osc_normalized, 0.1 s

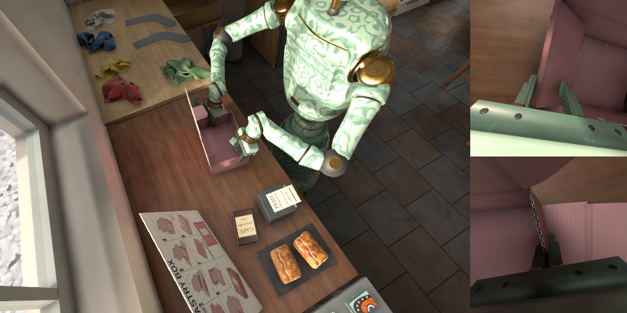R 531 -172 18, 34 -1 -94, -4 -100 0, 3. L 512 91 74, 36 -12 -92, -18 -98 6, 42. Base. Camera 762 554 950, -23 -45 -86, -87 50 -4

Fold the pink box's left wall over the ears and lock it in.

[0.000, 0.000, 0.000, 0.000, 0.000, 0.000, 1.00, -0.001, 0.002, -0.014, 0.015, -0.004, -0.007, 0.24, 0.000, 0.000, 0.000]
